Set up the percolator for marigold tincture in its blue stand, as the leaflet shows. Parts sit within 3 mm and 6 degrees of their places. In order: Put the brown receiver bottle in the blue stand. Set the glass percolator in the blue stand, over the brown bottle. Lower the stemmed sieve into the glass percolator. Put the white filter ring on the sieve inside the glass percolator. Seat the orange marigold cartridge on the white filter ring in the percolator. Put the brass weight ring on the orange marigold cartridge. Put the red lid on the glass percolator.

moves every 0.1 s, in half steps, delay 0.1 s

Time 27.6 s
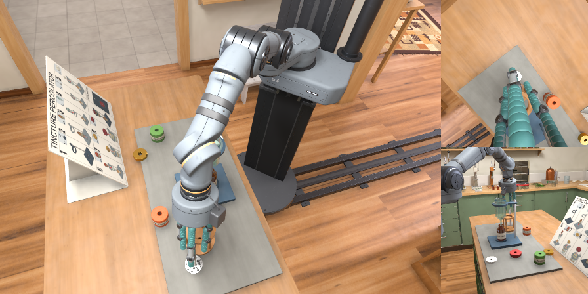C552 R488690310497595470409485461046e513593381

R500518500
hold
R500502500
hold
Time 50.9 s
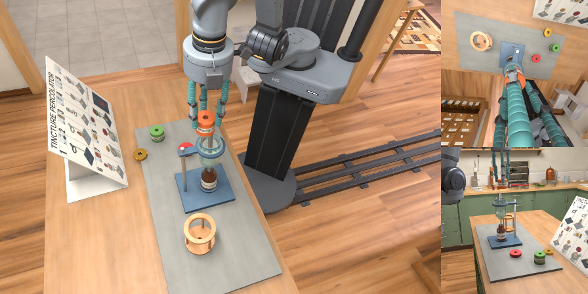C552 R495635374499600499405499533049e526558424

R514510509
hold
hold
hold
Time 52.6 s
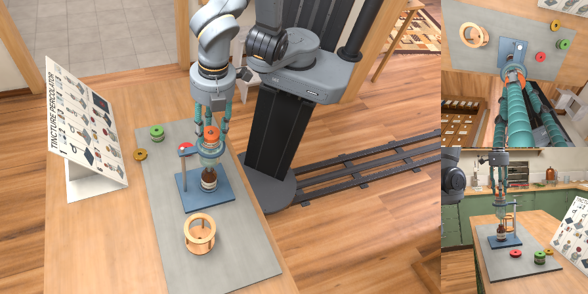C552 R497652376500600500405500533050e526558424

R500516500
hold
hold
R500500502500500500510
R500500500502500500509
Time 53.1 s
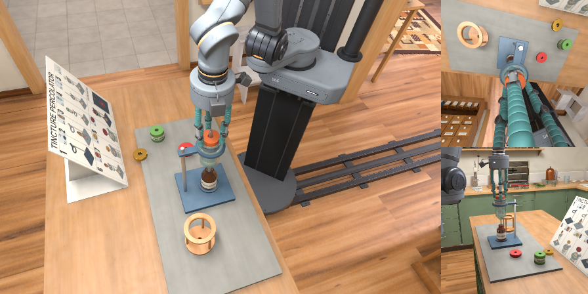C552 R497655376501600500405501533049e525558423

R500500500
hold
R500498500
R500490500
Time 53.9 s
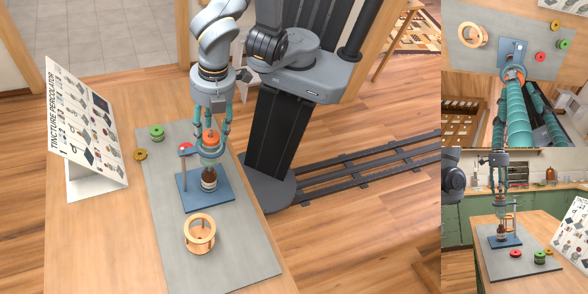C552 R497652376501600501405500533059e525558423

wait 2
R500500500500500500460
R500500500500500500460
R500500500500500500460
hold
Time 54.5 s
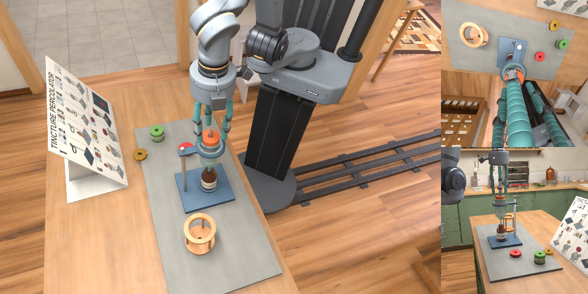C552 R497650376501600501405500533059e526558424

hold
R500500500500500500460
R500500500500500500465
hold
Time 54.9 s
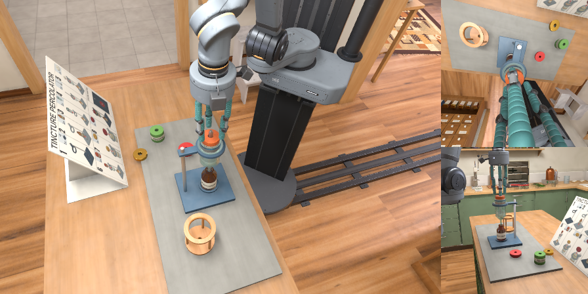C552 R497650376501600501405500533041e526558423

hold
hold
R500502500
R500508500
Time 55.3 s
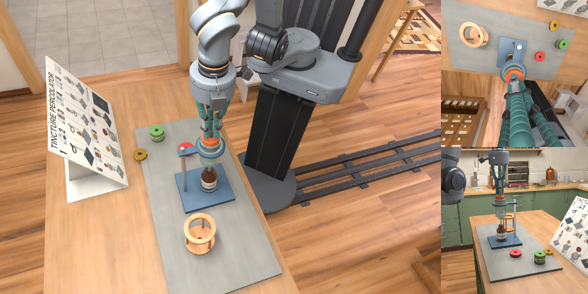C552 R497650376501600501405500533015e526558423

R500516500
R500526500
R500532500
R500536500
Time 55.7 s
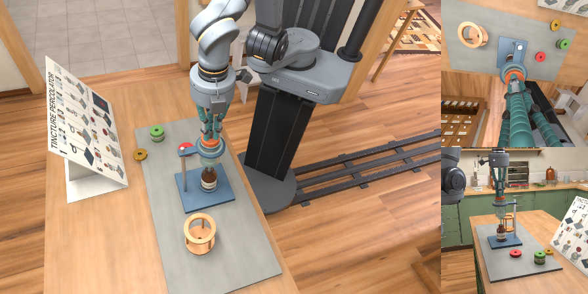C552 R497653376501600501405500533015e525558423

R500534500
R500530500
R500526500
R500520500
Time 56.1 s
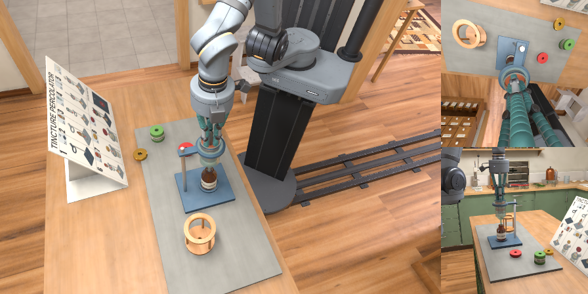C552 R497660376501600501405500533015e524559420

R500514500
R500508498
hold
hold
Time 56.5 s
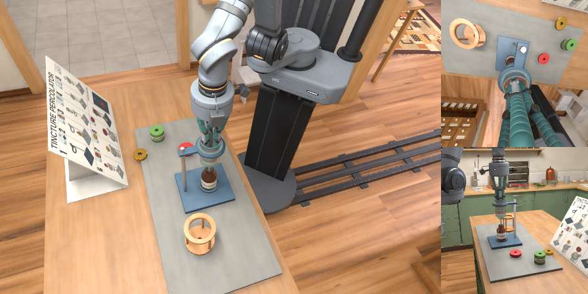C552 R497663376500600501405500533015e523560419

R500490500
R500474500500500500540
R500446500500500500540
R500428500500500500540
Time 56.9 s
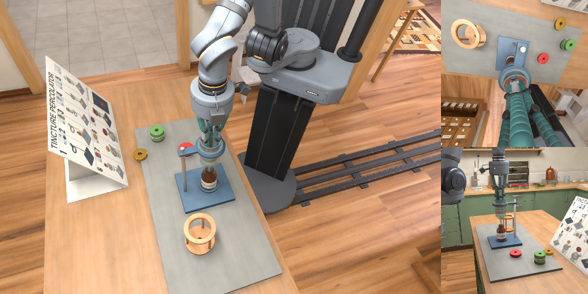C552 R497660376500600501405500533015e524559421

R498432502500500500540
R494448508500500500540
R477466527500498500535
R462482547500496500500
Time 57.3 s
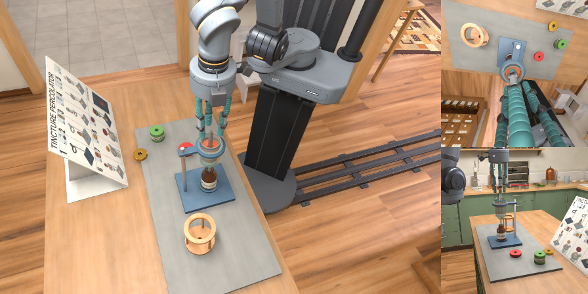C552 R497647376500600500405500533044e526557425

R458496552500492498500
R460506546502486498500
R450526542502478500500
R438544540500470502500
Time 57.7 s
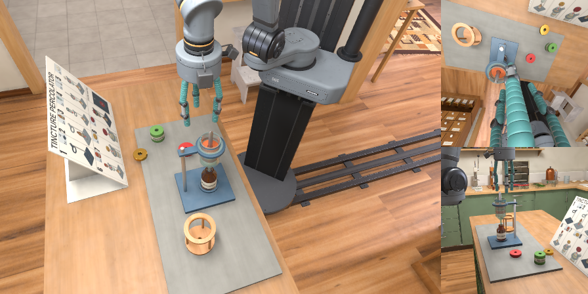C552 R488645387501600500403501526070e523557432

R430560537500470500500
R427572535500472500500
R425578527500474502500
R427578521500478502500
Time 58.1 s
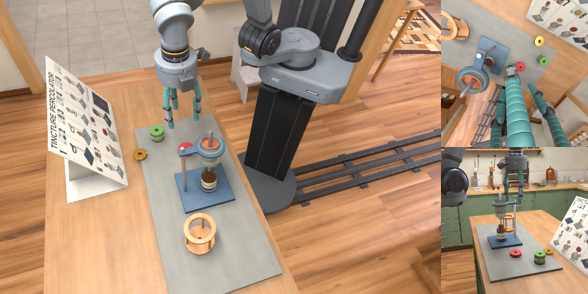C552 R474658395501600501400501504070e512560432

R429580519500478502500
R429582517498478502500
R429584515498476502500
R429584515500474502500
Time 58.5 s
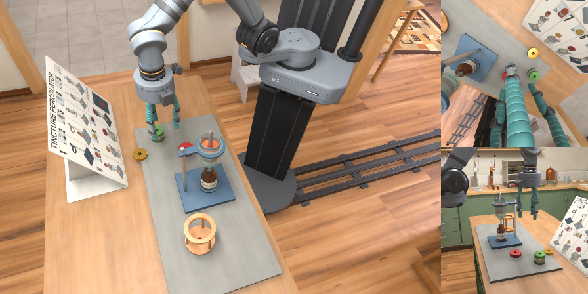C552 R458676400502600501401502486070e497568429

R431584513500476502500
R433582513498480502500
R439578514498486504500
R448572510498492504500
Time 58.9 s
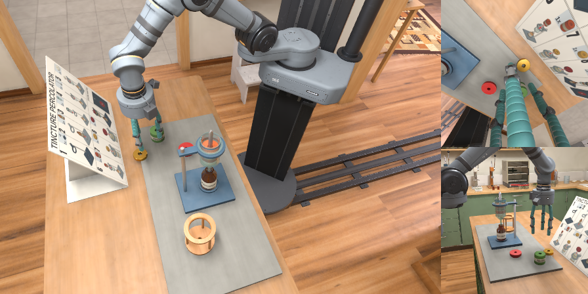C552 R444694404502600501405503469070e482583427

R466554505
R482534501500498502500
R494516498
hold
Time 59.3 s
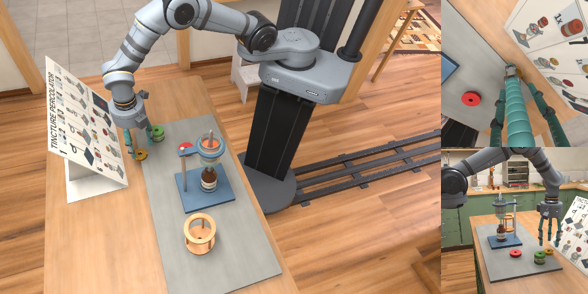C552 R436707406502600501407502464070e474593426

hold
hold
hold
R502510500498500502500
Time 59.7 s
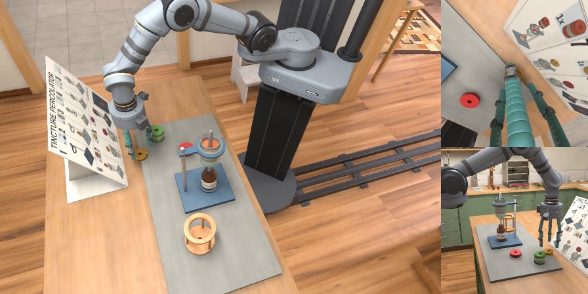C552 R436707406501600501407501464070e474594426

R502524502
R502534502
R502540500500500500492
R502532500
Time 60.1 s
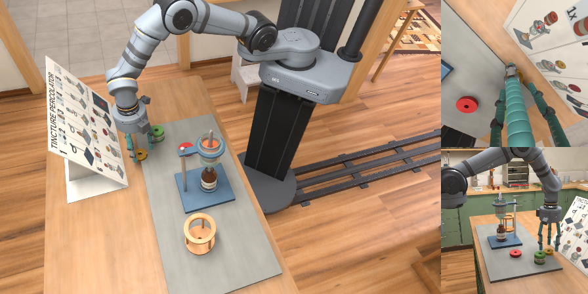C552 R436713406500600500407500464070e473596426

R500520500
R500510500
hold
hold
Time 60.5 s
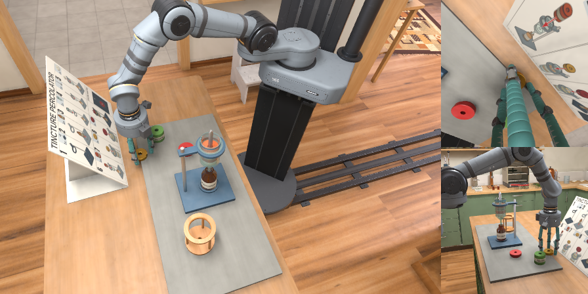C552 R436717406500600500407500464062e472599425

R500498500500500500481
hold
hold
hold
hold
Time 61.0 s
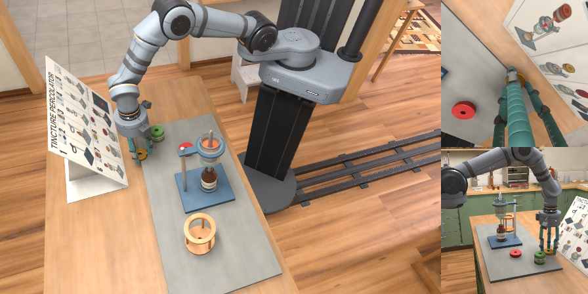C552 R436717406500600500407500464050e472599425

hold
R500500500500500500493
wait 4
R500490500
R502478500500500500504
R510464496
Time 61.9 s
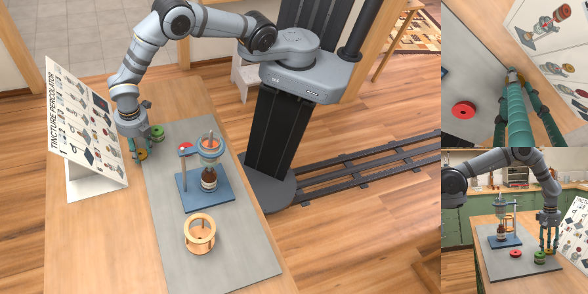C552 R436716406500600500407500464050e472599425

R520452491
R535436481
R547424478500500500500
R553416476
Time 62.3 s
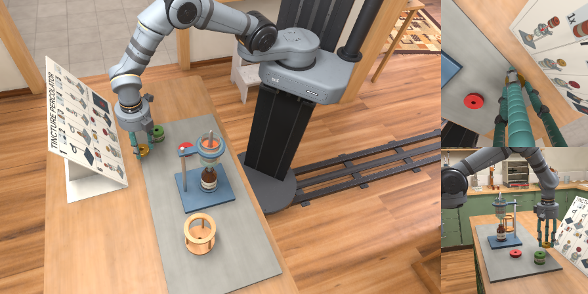C552 R440706404500600500407500464050e477590425

R555414476
R555414474
R555416474
R557416474
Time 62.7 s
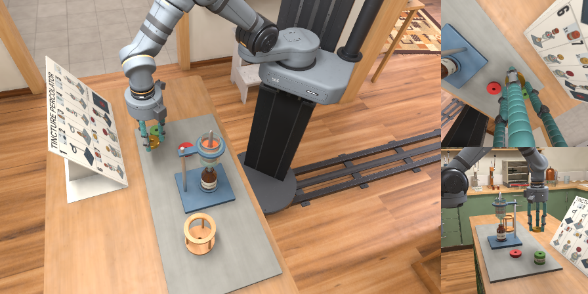C552 R452687399499600500407499464050e490575425

R557416476
R555414474
R555416474
R555418474
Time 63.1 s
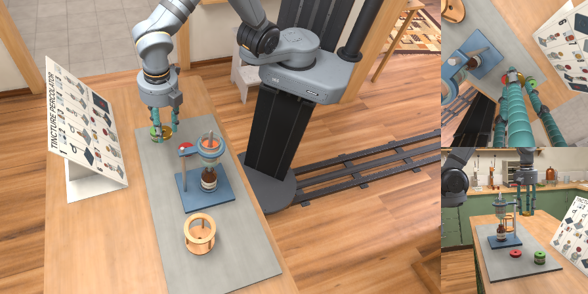C552 R464669393499600500407499464050e504565427

R555416474e543480514
R559418470500500498500
R563424470
R569434465
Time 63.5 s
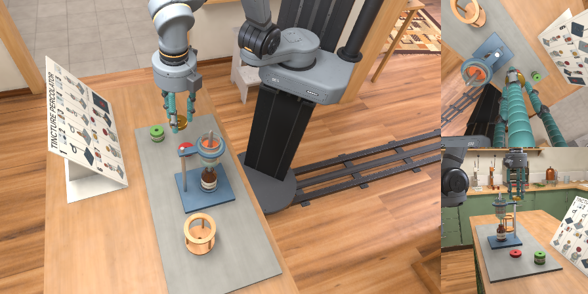C552 R476651387499600500407499464050e514560430

R574448463
R569476467
R561502472
R541516480
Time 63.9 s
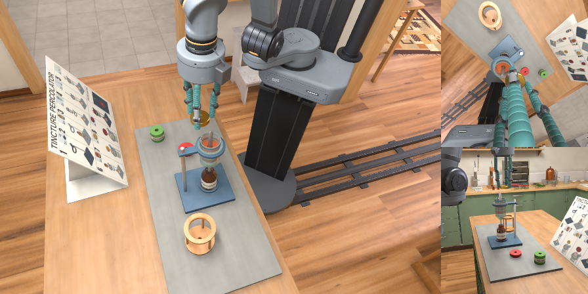C552 R492640379499600500407499464050e523558429

R525518487
R510510494
R502502500
hold
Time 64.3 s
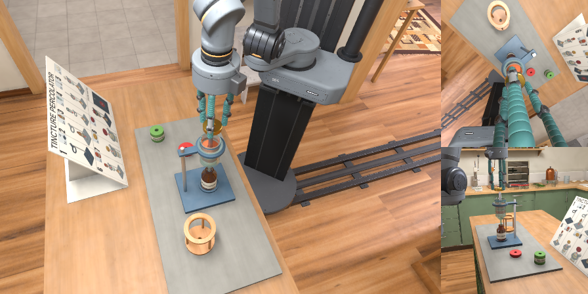C552 R498643376500600500407500464050e526557427

hold
hold
R496504500
R494510498
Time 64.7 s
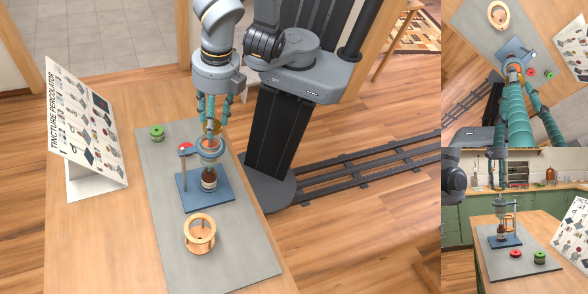C552 R498643376500600500407500464050e526557427

R496514500
R500516500
R502522500
R500528500
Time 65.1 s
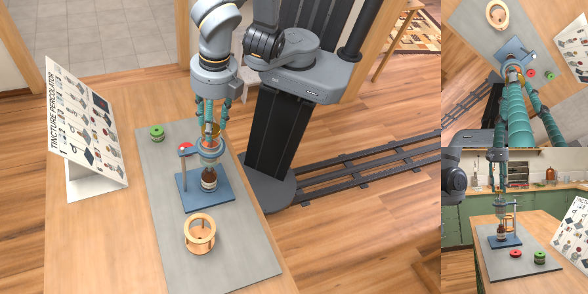C552 R497647376500600500407500465050e525558426

R500528500
R500528500
R500522500
R500512500
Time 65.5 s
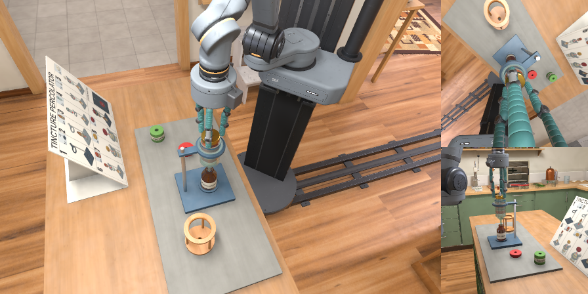C552 R497654376500600500407500464050e524558425

R500506500
hold
hold
hold
R500498500502500500518
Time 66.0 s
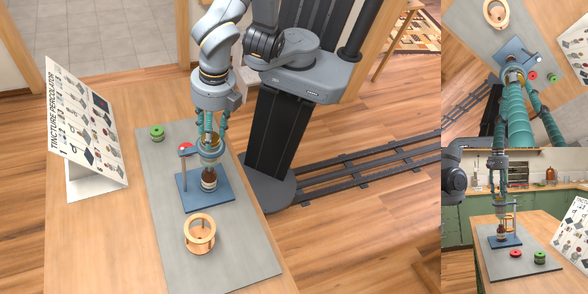C552 R497655376500600500407500464050e524559424

hold
hold
hold
hold
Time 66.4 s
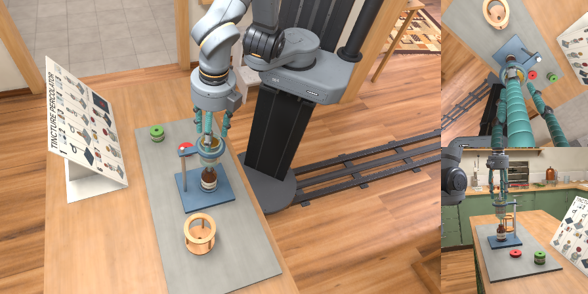C552 R497655376500600501407500464067e524559424

hold
R500494500
R500482502
R500466502
R498454502
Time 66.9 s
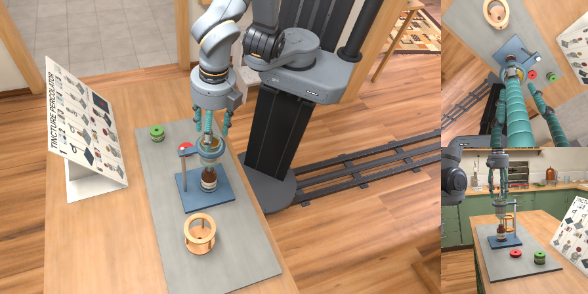C552 R497653376500600501407500464068e524559424

R488464512500500500511
R473490525
R454516538
R438540552
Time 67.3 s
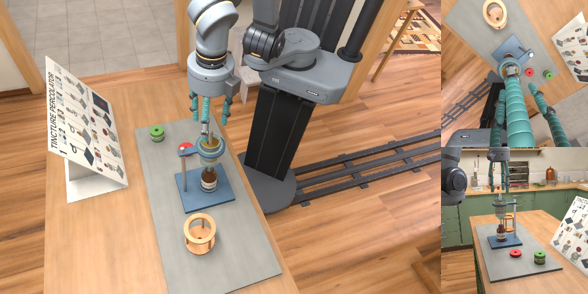C552 R494646378500600501407500464075e524558428

R434556559
R438566560
R450576558
R462584557
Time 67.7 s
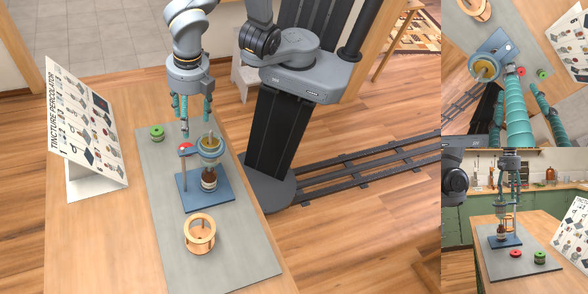C552 R481658391500600501407501464079e516559431

R474590551
R484596547
R494598544
R502600542
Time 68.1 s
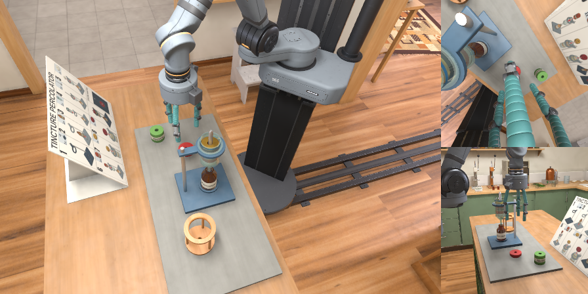C552 R475678403501600501407501464079e506563431

R505598538
R505590532
R503572522
R502548512
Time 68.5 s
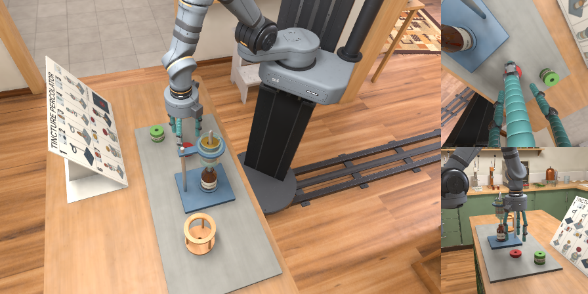C552 R476699411501600501407501464079e495572427

R500524504
R500508502
hold
R500500500
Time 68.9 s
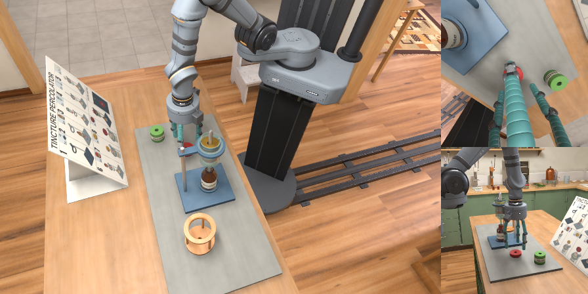C552 R476706413500600500407500464079e491576424

hold
hold
R500510500
R502524500
R502534500
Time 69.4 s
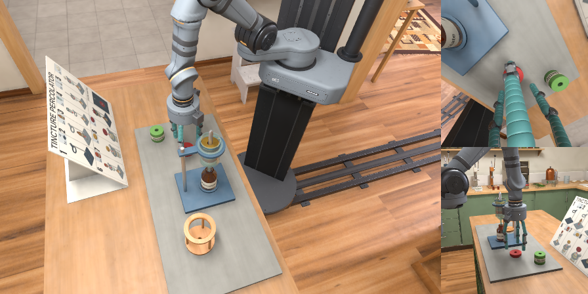C552 R476708413500600500407500464079e490577424

R502538498500500500492
R502532500
R502520500
R500510500
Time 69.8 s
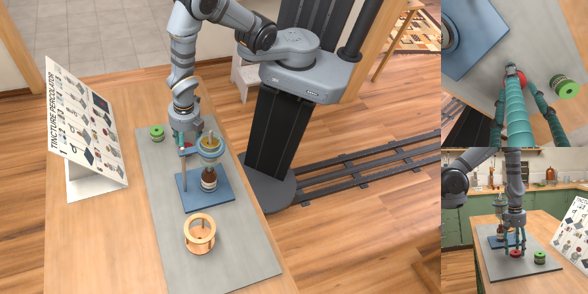C552 R477715413500600501407501464071e486583420

R500502500
hold
R500500500500500500483
R500500500
hold
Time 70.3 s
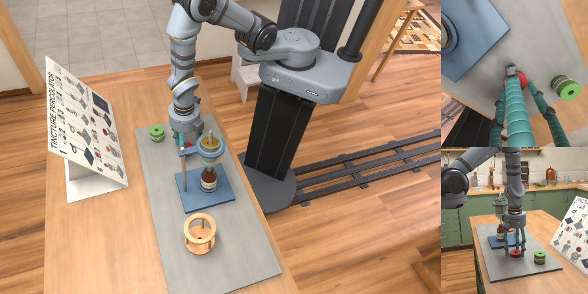C552 R477716413500600500407500464070e486584420

hold
hold
hold
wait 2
R500488500
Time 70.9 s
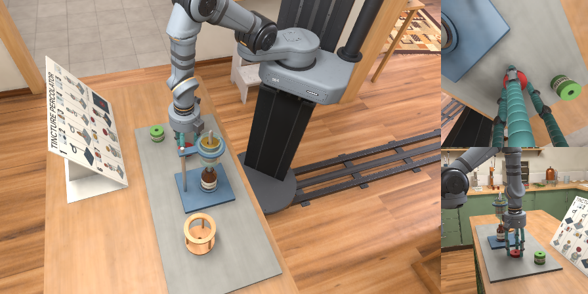C552 R477716413500600500407500464057e486584420

R500472498
R506452492
R511434484
R515416475
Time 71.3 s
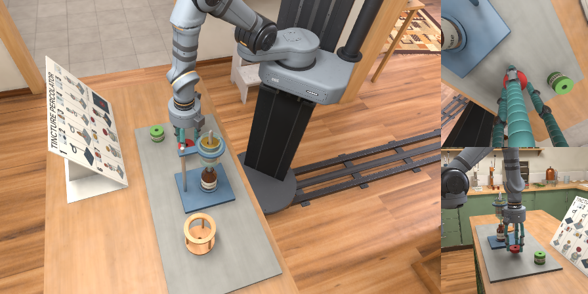C552 R478708412500600500407500464057e489579422

R519404471
R521398469500500498500
R521396469
R519396467
